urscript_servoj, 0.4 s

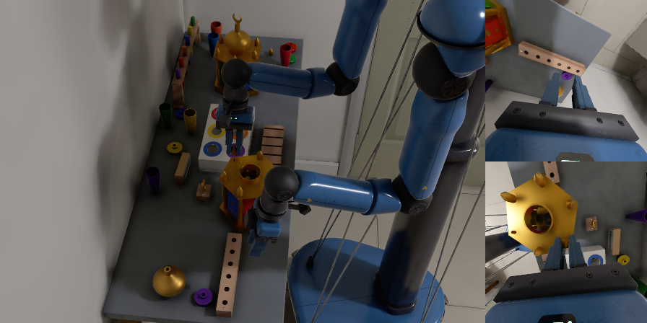R joints -9 0 114 14 -107 119, 434 -105 197, 7 25 -97, 97 -26 0, 15. L joints -1 -7 120 0 -99 -3, 431 214 187, 24 0 -97, 6 100 2, 27. Torso joints 815. Base. Camera 592 1054 1404, -11 -67 -73, -99 16 0
servoj([-0.1617, 0.0014, 1.9896, 0.2479, -1.8705, 2.0845]) # right
rq_move(213) # right
servoj([-0.0097, -0.1306, 2.0991, -0.0058, -1.7235, -0.0490]) # left
rq_move(181) # left
set_torso([0.815])
set_base([0.000, 0.000, 0.0000])

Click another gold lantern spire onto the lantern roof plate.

servoj([-0.1671, -0.0063, 1.9657, 0.2473, -1.8385, 2.0796]) # right
rq_move(254) # right
set_base([0.000, 0.000, 0.0003])
